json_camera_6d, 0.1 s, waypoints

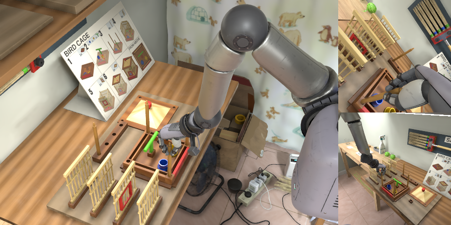R 0 113 1152, -2 72 70, -92 -29 27, 3, tips 13 30 104, 19 43 104, 5 48 105, -8 32 52. Base. Camera 1019, 0 -74 -67
{"arm": {"position": [0.000, 0.113, 1.152], "rotation": [-0.402, 0.632, -0.662, -0.915, -0.295, 0.275], "gripper": 0.003, "thumb": [0.013, 0.030, 0.104], "index": [0.019, 0.043, 0.104], "middle": [0.005, 0.048, 0.105], "ring": [-0.008, 0.032, 0.052]}, "base": [0.000, 0.000, 0.000]}

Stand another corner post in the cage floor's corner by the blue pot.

{"arm": {"position": [0.000, 0.119, 1.157], "rotation": [-0.402, 0.629, -0.665, -0.915, -0.288, 0.282], "gripper": 0.000, "thumb": [0.013, 0.039, 0.101], "index": [0.018, 0.040, 0.103], "middle": [0.005, 0.041, 0.102], "ring": [-0.008, 0.033, 0.052]}, "base": [0.000, 0.000, 0.000]}
